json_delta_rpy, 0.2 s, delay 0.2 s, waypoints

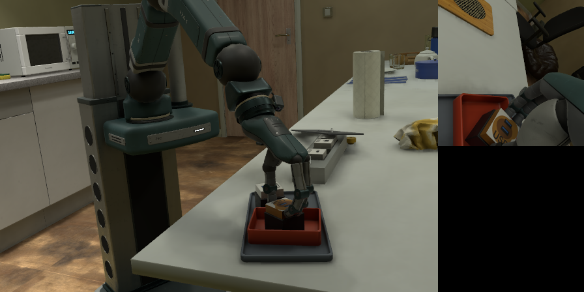R 737 -118 56, -2 -11 -99, 100 -4 -1, 35, tips 16 21 124, 21 71 125, 4 71 125. Base. Camera 1216 -565 318, -80 55 -24, 58 81 -8

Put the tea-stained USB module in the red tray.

{"arm": {"position": {"x": 0.1, "y": -0.1, "z": -0.3}, "grip": 0.54, "thumb": {"thumb_x": -0.4, "thumb_y": -11.2, "thumb_z": 0.2}, "index": {"index_x": 0.1, "index_y": 11.7, "index_z": 0.2}, "middle": {"middle_x": -0.1, "middle_y": 11.8, "middle_z": 0.2}}}
